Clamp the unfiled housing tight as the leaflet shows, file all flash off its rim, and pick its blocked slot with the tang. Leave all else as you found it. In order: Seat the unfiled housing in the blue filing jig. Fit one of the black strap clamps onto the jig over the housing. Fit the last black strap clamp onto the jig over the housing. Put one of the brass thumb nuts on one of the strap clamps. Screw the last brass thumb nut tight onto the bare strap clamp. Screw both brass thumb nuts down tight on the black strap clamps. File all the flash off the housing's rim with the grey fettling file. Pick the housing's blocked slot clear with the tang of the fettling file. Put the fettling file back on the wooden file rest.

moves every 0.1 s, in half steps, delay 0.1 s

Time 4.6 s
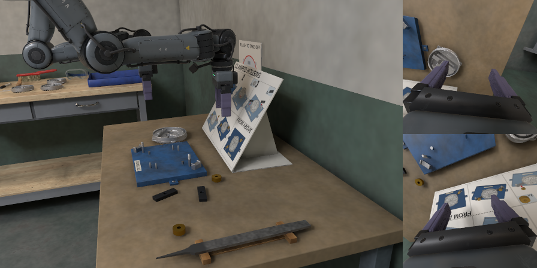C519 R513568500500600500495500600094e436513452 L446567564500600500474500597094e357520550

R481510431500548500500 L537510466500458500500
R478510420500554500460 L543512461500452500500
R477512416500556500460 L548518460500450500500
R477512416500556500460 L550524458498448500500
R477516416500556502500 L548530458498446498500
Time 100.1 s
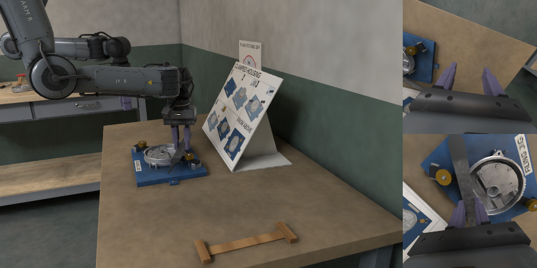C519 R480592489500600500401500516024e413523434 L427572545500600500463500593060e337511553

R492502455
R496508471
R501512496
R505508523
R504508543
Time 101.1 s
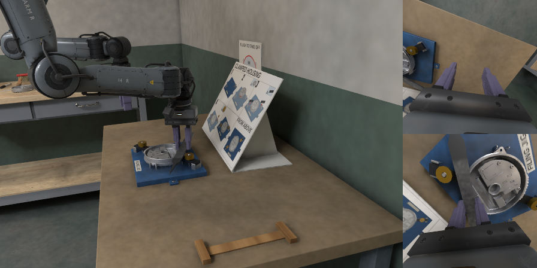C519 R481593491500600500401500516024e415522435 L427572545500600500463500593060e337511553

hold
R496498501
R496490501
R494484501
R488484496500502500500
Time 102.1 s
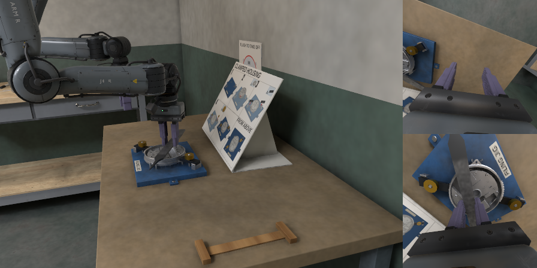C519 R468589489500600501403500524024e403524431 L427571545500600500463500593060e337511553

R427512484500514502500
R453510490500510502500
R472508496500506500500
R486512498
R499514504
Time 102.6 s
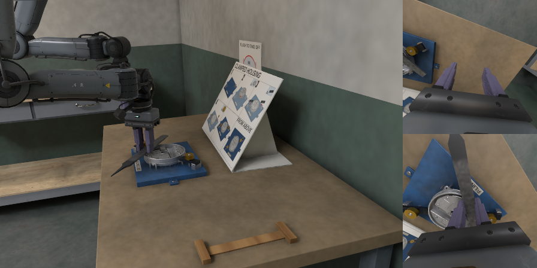C519 R451592486500600500407500536024e393522420 L427571545500600500463500593060e337511553

R511510526
R518506549
R520506561
R519506557
R510500530
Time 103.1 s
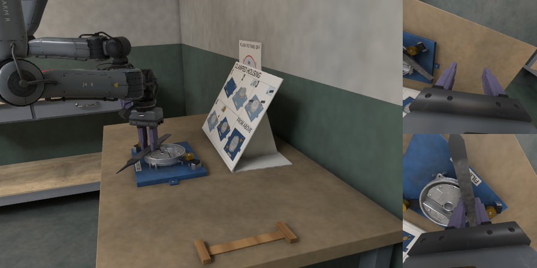C519 R454593494500600500407500536024e400523425 L427572545500600500463500593060e337511553

R500496502
R489492474
R484492455
R479498445
R481502447
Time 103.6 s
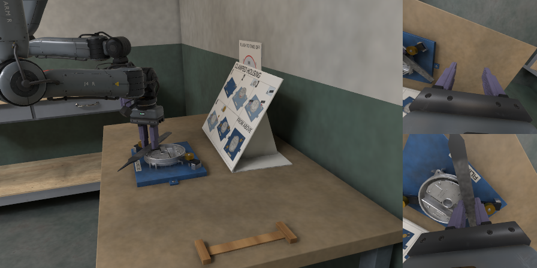C519 R453592493500600501407500536024e398523424 L427571545500600500463500593060e337511553

R490508468
R501510496
R510506528
R518506549
R520506559
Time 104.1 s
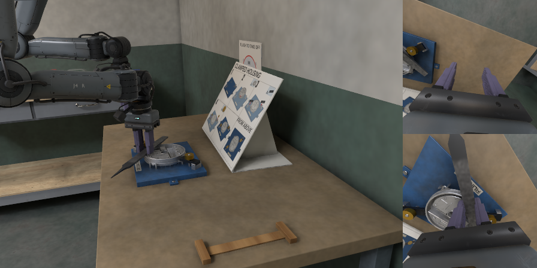C519 R452593487500600500407500536024e395523421 L427572545500600500463500593060e337511553

R519506557
R510500532
R499496504
R489492474
R484492455
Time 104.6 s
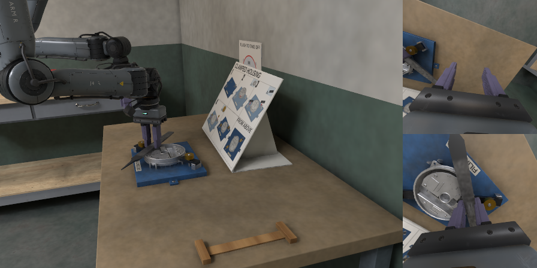C519 R455593497500600500407500536024e402524428 L427572545500600500463500593060e337511553

R479498447
R481502447
R488508468
R499510496
R510506528
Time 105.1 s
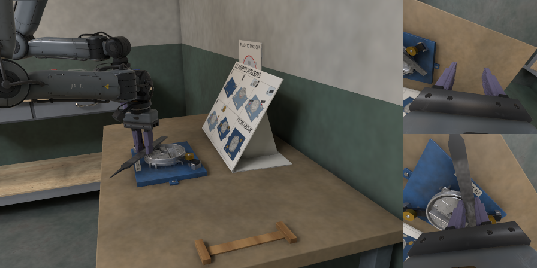C519 R450593485500600500407500536024e394522419 L427572545500600500463500593060e337511553

R518508549
R520508559
R519506557
R510500534
R499496504
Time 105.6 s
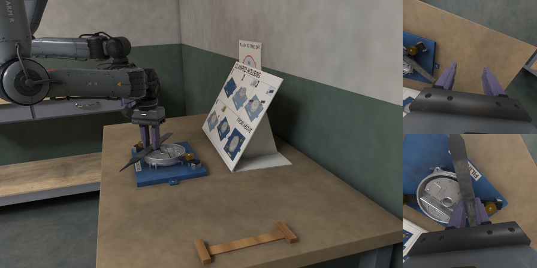C519 R455593497500600500407500536024e401523427 L427572545500600500463500593060e337511553

R489492474
R484492455
R479498447
R481502447
R490508468
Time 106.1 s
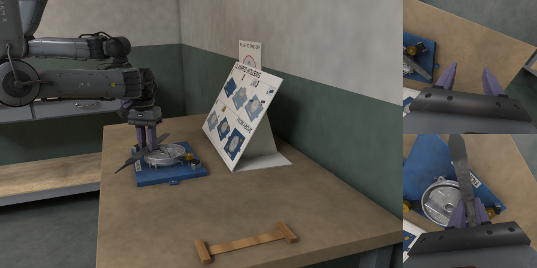C519 R452592490500600501407500536024e396523422 L427571545500600500463500593060e337511553

R499510496
R510508528
R518508549
R520508559
R518508559
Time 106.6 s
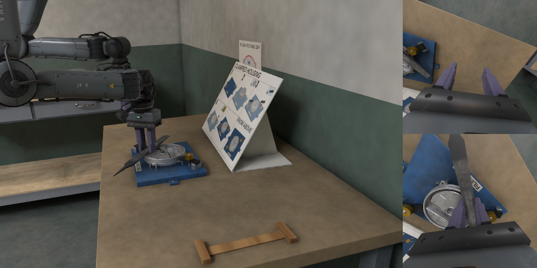C519 R453593490500600500407500536024e397523423 L427572545500600500463500593060e337511553

R511508536
hold
hold
hold
hold
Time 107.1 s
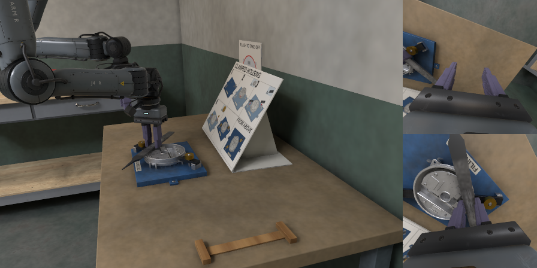C519 R456593498500600500407500536024e402524428 L427572545500600500463500593060e337511553

Re517500496
R498508502e527500497
Re531498498
Re535498496
Re537498495
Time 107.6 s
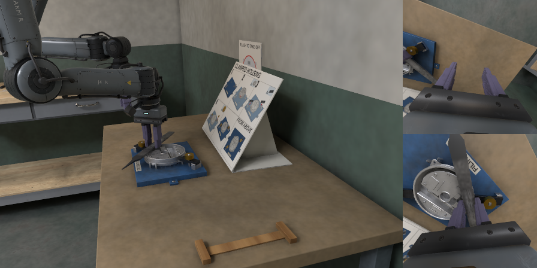C519 R456593498500600500407500536024e406523429 L427571545500600500463500593060e337511553

Re541496493
Re547494492
Re552492491
Re556490487
R498508502e563486484
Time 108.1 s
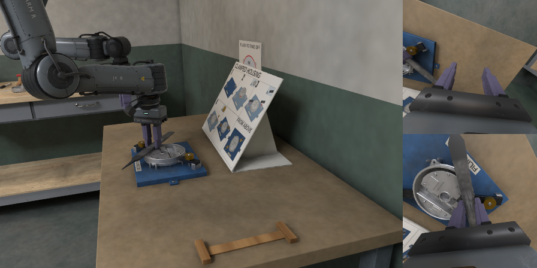C519 R456593498500600500407500536024e416522429 L427572545500600500463500593060e337511553

Re567484483
Re569480481
Re569476481
Re569472483
R498504500e558474487
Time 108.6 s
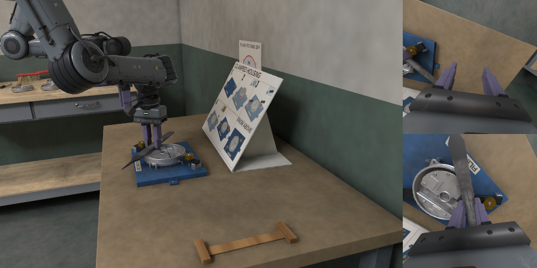C519 R456593498500600500407500536024e433518427 L427572545500600500463500593060e337511553

R498496500e537482493
R498486500e519490494
R500480498502498498500
R504472499508496497500
R505456495519494494500
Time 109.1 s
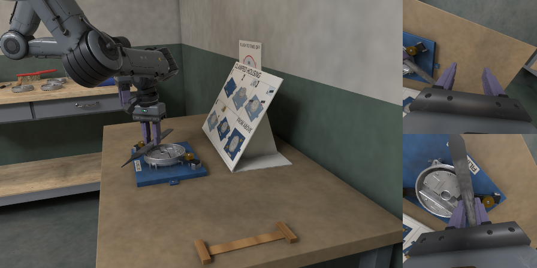C519 R456590498501600502406500535024e441513425 L427571545500600500463500593060e337511553

R505440491529490492500
R508426485540486489500
R506416483546484486500
R506414483550482486500
R506416485554482489500
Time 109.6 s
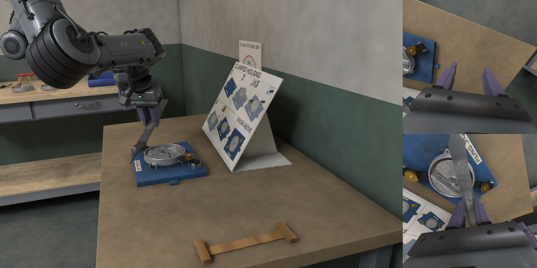C519 R457571495508593536403500524024e437508398 L427571545500600500463500593060e337511552

R508422485556482491500
R506430483556480491500
R507438481555482493500
R505446478555482497500
R503454478555482499500
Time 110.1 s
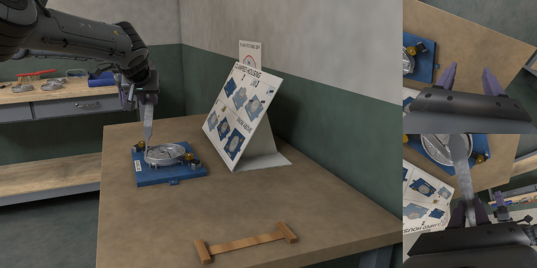C519 R458551490504562579400499505024e426492370 L427571545500600500463500593060e337511553

R505464476555482499500
R503474474556482501500
R501482474556482505500
R499490474554480507500
R499498474551482509500
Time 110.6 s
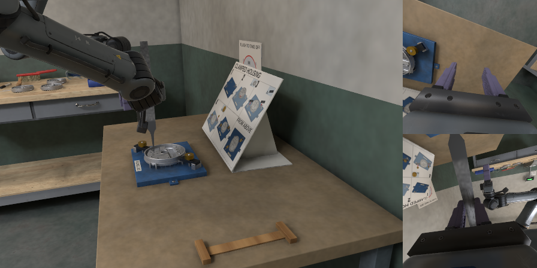C519 R458544483487513598401500487024e423489366 L427572545500600500463500593060e337511553

R501508476545484510500
R500514482535486509500
R502514488524490505500
R501514494514494504500
R498512498
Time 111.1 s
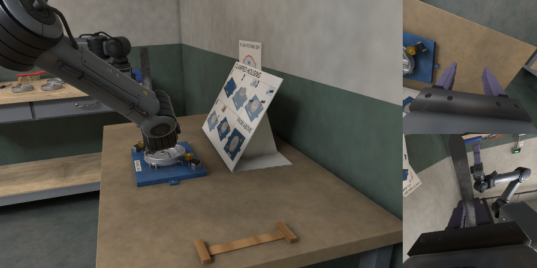C519 R459547477476479595403500475024e431497377 L427571545500600500463500593060e337511553

R498508500
R500502502500500500500
hold
hold
hold
hold
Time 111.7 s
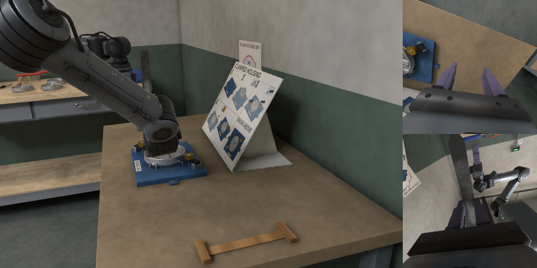C519 R459548477475478594403500474024e433498379 L427572545500600500463500593060e337511553

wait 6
R502502500
R502506500
R502506500
hold
R500500498
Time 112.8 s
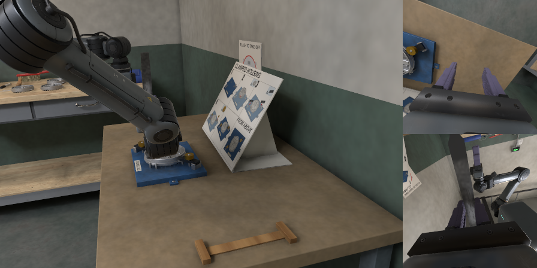C519 R459549477475478594403500474024e434498380 L427572545500600500463500593060e337511553

hold
R501500496
R503500496
R503500496
hold
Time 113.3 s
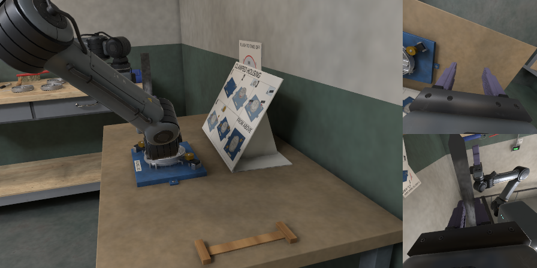C519 R459549477475477594403500474024e434498380 L427572545500600500463500593060e337511553

hold
R500502498
R500502502496500499500
R499500508492500499500
R496498518488500496500
R493498525483500494500
R492496531481500493500
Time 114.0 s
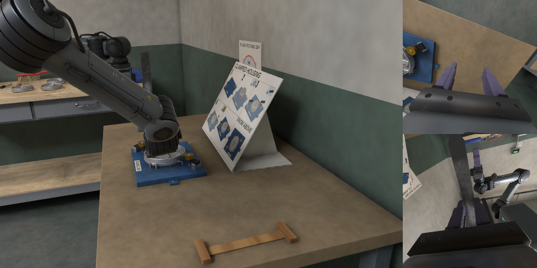C519 R459550479475482595403500474024e433498379 L427572545500600500463500593060e337511553

R492498531480500495500
R493500525482500496500
R493500519488500496500
R497502510494500499500
hold
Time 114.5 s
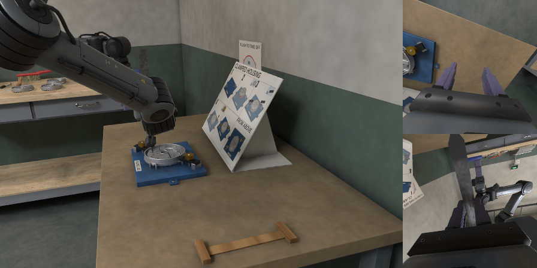C519 R457549486474499597403500474024e431497376 L427572545500600500463500593060e337511553

hold
R502502500
R504502503
R506502503
R506502503
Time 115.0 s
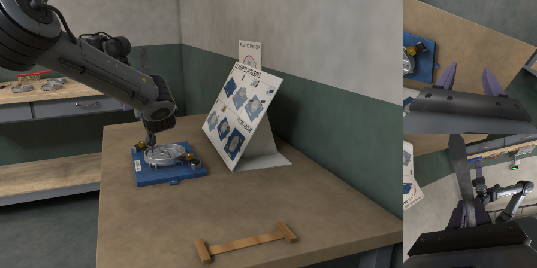C519 R457549487474500597403499474024e431497376 L427572545500600500463500593060e337511553

R500500500
R492500499
R486500496
R486500496
R496500499
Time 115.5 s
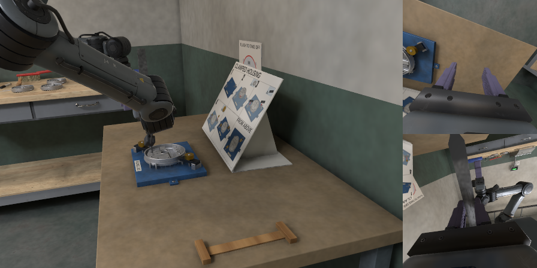C519 R456549487474500597403500474024e430497376 L427572545500600500463500593060e337511553

R506500503
R514500504
R514500504
R504500503
R492500499
